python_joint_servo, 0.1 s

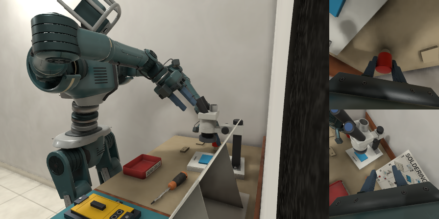R joints 101 42 -100 123 -123 63 26, 493 -74 305, 62 27 -74, 75 -48 45, 44. L joints 87 33 -125 79 64 -53 -81, 576 274 52, 35 24 -91, -58 82 0, 38. Torso joints 491. Base. Camera 631 -758 418, -31 93 -18, 95 31 -2
right.servo_j([1.769, 0.730, -1.741, 2.138, -2.149, 1.094, 0.448])
right.gripper.move(0.044)
left.servo_j([1.516, 0.569, -2.184, 1.373, 1.116, -0.926, -1.407])
left.gripper.move(0.038)
torso.move(0.491)
base.move(0.000, 0.000, 0.000)

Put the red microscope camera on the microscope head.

left.servo_j([1.570, 0.596, -2.167, 1.416, 1.147, -0.951, -1.479])
left.gripper.move(0.000)
